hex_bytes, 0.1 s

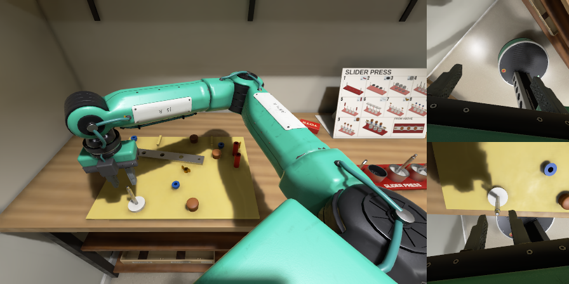R -235 392 283, -1 100 0, 98 1 21, 34. L -459 200 -61, 0 100 0, 80 0 61, 110. Base. Head -37 42. Camera 528, 0 66 75, 100 0 0

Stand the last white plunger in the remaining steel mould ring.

7FE7FF85A800800800B09800800800800800800000800800800800800
